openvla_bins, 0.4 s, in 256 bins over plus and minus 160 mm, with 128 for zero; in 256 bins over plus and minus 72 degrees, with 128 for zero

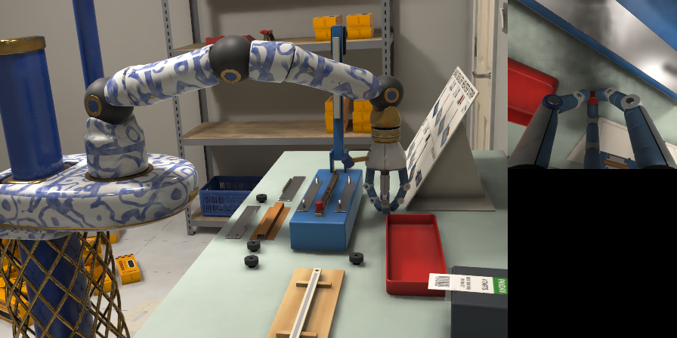R 291 81 1338, 6 96 28, 26 -29 92, 11, tips 0 -12 146, 11 7 146, -12 8 146. Base. Camera 1367, -7 -96 -28

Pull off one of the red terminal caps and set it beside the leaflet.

128 133 130 128 128 128 26 128 120 131 139 133 133 118 134 133 128 128 128
